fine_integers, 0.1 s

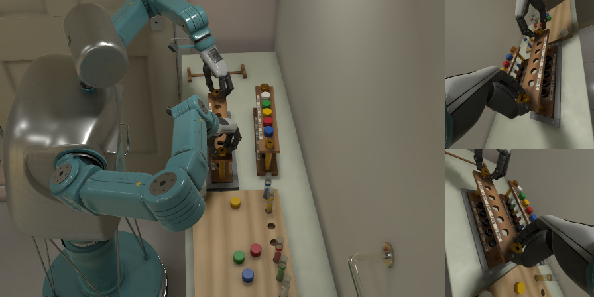R 443 -57 126, -1 0 -100, 84 55 -1, 21, tips 15 28 124, 21 64 125, 4 65 125. L 448 190 127, 0 0 -100, -67 74 0, 21, tips 16 -29 124, 21 -66 125, 4 -65 125. Base. Camera 367 -966 1066, 6 70 -72, 100 -8 0
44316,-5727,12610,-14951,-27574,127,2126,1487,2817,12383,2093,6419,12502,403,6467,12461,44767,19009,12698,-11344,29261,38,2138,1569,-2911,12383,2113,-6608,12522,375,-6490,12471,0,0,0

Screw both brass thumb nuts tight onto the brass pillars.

44335,-5700,12606,-19824,-24287,105,557,1604,3984,12093,2062,5588,12291,412,5993,12379,44834,19060,12690,-5676,30864,27,661,1549,-3767,12129,2063,-5934,12306,388,-6306,12412,-4,4,-2
